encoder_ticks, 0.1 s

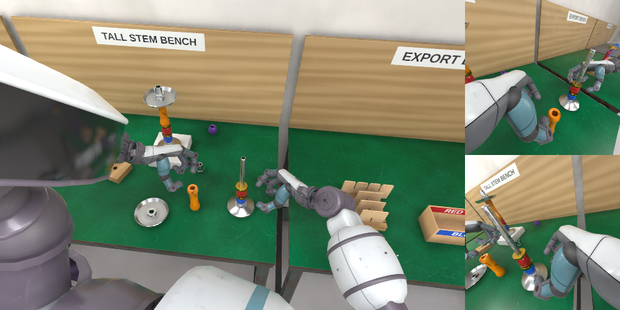R joints 42 43 -35 104 84 -47 17, 624 -76 72, -28 71 -64, 93 37 0, 37, tips 22 18 143, 22 98 144, 9 54 93. L joints 100 68 -112 123 33 -18 90, 564 144 107, -10 -59 -80, -98 18 -1, 28, tips 24 -25 133, 25 -92 135, 9 -54 93. Torso joints 482. Base. Camera 56 -215 865, 64 26 -73, 39 -92 1
2522,2532,1654,3230,3008,1514,2236,37,22,18,143,22,98,144,9,54,93,3185,2824,776,3452,2423,1838,3076,28,24,-25,133,25,-92,135,9,-54,93,482,0,0,2048

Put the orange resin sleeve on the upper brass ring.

2520,2531,1654,3228,3010,1515,2233,38,22,18,143,22,98,144,9,54,92,3219,2824,689,3402,2483,1951,3003,28,24,-25,133,25,-92,135,9,-54,93,484,0,0,2048
